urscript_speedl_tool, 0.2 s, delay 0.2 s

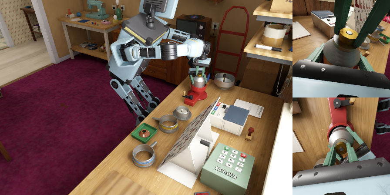R 364 741 1319, -1 100 0, -88 0 47, 31. L 365 805 1311, 6 33 -94, -100 -1 -6, 85. Base. Camera 1687, -2 58 81, 100 3 0

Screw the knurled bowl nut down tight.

speedl(in_tool([-0.002, 0.001, 0.000, 0.00, 0.01, 0.01]), a=5) # right
rq_move(151) # right
speedl(in_tool([-0.005, 0.000, 0.000, 0.00, 0.00, 0.00]), a=5) # left
rq_move(0) # left
set_base([0.000, 0.000, 0.00])
